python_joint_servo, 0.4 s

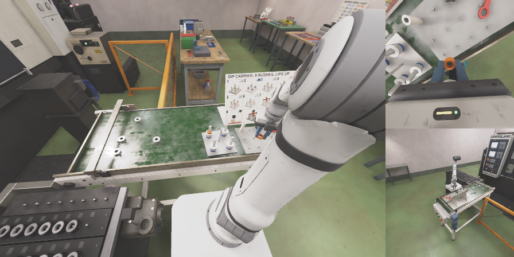R joints 37 2 126 -1 52 -9, 355 -222 115, 0 -1 -100, -47 -88 1, 25. Torso joints 517. Base. Head -6 48. Camera 2 143 597, 67 -7 -74, -10 -100 0
arm.servo_j([0.641, 0.041, 2.191, -0.009, 0.910, -0.149])
arm.gripper.move(0.025)
torso.move(0.517)
base.move(0.000, 0.000, 0.000)
head.move(-0.099, 0.839)

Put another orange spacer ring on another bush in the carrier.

arm.servo_j([0.390, -0.097, 2.282, 0.002, 0.962, -0.009])
arm.gripper.move(0.000)
